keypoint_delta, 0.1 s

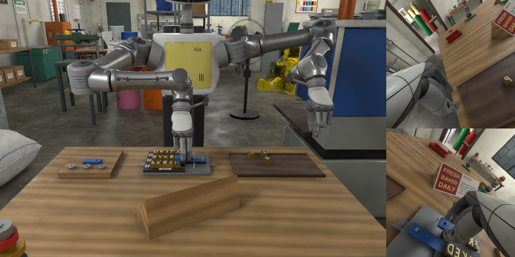R -23 420 896, -1 100 -1, 1 -1 -100, 19, tips 15 31 134, 26 66 135, 7 67 135, -11 47 60. L 419 347 947, 0 100 0, -6 0 100, 14, tips 15 -29 134, 16 -73 136, 7 -47 80, -11 -43 71. Base. Camera 478, 0 34 94, 100 0 0

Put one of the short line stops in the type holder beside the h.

R517502494501501482501500512t501517495i499492497m500492497r500499500 L500500500t500500500i500500500m500500500r500500500 B500500500
